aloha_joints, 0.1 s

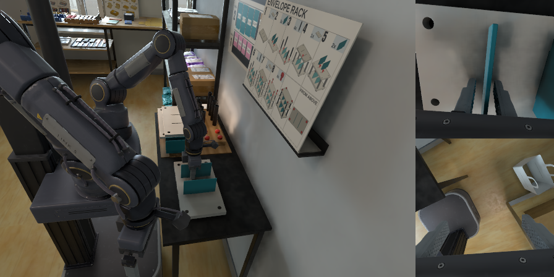R joints 16 -11 -30 120 -23 56 -17, 209 -451 241, 0 0 -100, -33 -95 0, 110. L joints -34 59 -1 103 -30 33 61, 386 -37 51, 0 0 -100, 1 -100 0, 26. Torso joints 517. Base. Camera 250 -751 772, 21 78 -59, 98 -19 9
[-0.590, 1.035, -0.026, 1.797, -0.520, 0.568, 1.063, 0.24, 0.284, -0.195, -0.531, 2.103, -0.402, 0.980, -0.300, 1.00, 0.517, 0.000, 0.000, 0.000]

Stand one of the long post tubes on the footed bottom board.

[-0.591, 1.035, -0.026, 1.797, -0.521, 0.567, 1.064, 0.37, 0.284, -0.196, -0.530, 2.103, -0.402, 0.981, -0.300, 1.00, 0.517, 0.000, 0.000, 0.000]
